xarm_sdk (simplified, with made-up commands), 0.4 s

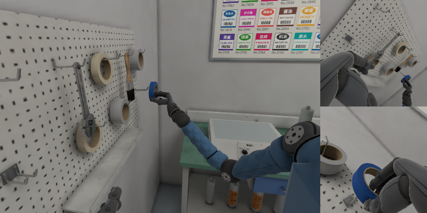R 587 -654 478, 98 -15 9, -18 -89 42, 12, tips 17 30 124, 25 59 125, 6 59 124, -14 43 57. L 389 102 542, -18 -98 -13, -98 18 -3, 96, tips 17 13 122, 29 -106 124, 6 -107 125, -18 -107 121. Camera 334 275 762, 22 -92 -33, -97 -23 -1
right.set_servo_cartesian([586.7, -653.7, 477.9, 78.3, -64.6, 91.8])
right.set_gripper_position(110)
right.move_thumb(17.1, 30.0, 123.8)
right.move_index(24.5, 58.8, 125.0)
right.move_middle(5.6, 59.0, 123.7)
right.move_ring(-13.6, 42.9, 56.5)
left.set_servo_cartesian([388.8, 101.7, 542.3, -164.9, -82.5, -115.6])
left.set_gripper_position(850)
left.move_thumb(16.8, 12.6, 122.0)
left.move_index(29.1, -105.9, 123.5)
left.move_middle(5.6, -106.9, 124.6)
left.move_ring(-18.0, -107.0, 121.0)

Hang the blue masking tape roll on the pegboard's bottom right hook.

right.set_servo_cartesian([630.3, -655.5, 477.2, 77.1, -61.8, 93.4])
right.set_gripper_position(1)
right.move_thumb(21.8, 60.2, 111.7)
right.move_index(23.6, 42.7, 118.3)
right.move_middle(5.6, 47.4, 118.0)
right.move_ring(-13.5, 43.0, 56.5)
left.set_servo_cartesian([389.3, 101.6, 542.2, -164.4, -82.5, -116.1])
